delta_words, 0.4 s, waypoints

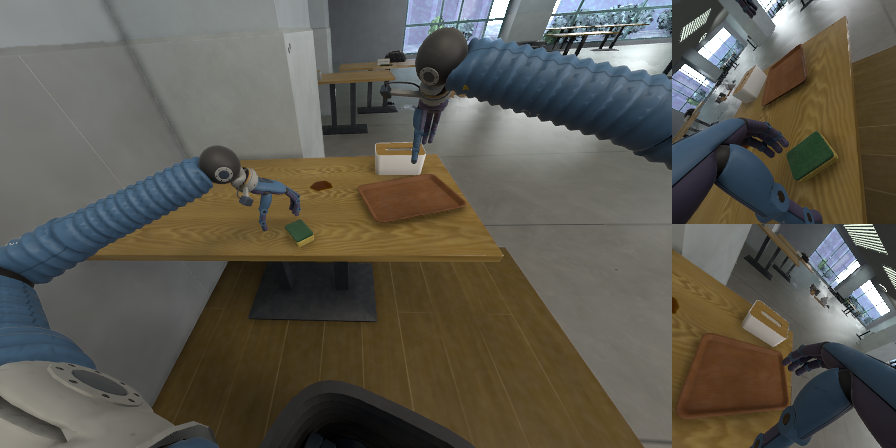R 212 266 602, 0 100 0, 39 0 92, 116, tips 15 -27 139, 23 111 142, 6 111 142, -11 111 137. L -198 437 533, -1 100 0, -75 -1 -66, 93, tips 15 13 142, 23 -95 142, 6 -96 142, -10 -97 137. Camera 533, -4 66 75, 100 6 0

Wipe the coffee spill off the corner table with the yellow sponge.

R right 0 tipaway 0 L right 42 down 20 away 16 cw 6 close 1t500500500i500500500m500500500r500500500
